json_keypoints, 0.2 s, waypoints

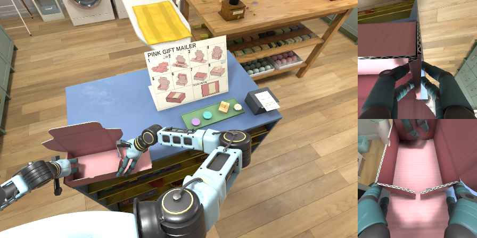R 402 -74 832, 4 70 -72, 100 -6 0, 112, tips 18 -73 127, 19 75 127, -19 70 129, -19 -69 129. L 427 137 836, 47 -3 -88, 9 100 1, 3, tips 19 10 132, 19 -10 131, -19 -8 128, -19 13 134. Base. Camera 26 -212 1627, 53 -17 -83, -27 -96 2
{"right": {"points": [396.5, -157.5, 917.8, 335.8, -70.1, 831.6, 467.3, -77.8, 831.8], "thumb": [17.8, -73.4, 127.2], "index": [18.6, 74.9, 126.6], "middle": [-18.6, 69.5, 129.2], "ring": [-18.6, -69.0, 129.4]}, "left": {"points": [370.6, 140.4, 941.7, 427.5, 148.5, 835.7, 425.5, 125.3, 835.4], "thumb": [18.6, 9.7, 132.2], "index": [18.6, -9.8, 130.9], "middle": [-18.6, -7.7, 128.1], "ring": [-18.6, 12.8, 134.0]}, "base": [0.0, 0.0, 0.000]}

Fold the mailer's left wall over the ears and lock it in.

{"right": {"points": [396.6, -155.6, 917.2, 336.2, -68.3, 830.9, 467.7, -76.4, 831.2], "thumb": [18.3, -69.7, 129.0], "index": [18.6, 69.7, 129.0], "middle": [-18.6, 69.4, 129.3], "ring": [-18.6, -68.4, 129.8]}, "left": {"points": [371.8, 139.4, 934.6, 427.5, 145.1, 828.0, 425.9, 125.2, 828.0], "thumb": [18.6, 4.5, 128.3], "index": [18.6, -0.3, 127.1], "middle": [-18.6, 8.6, 119.9], "ring": [-18.6, 7.6, 132.7]}}
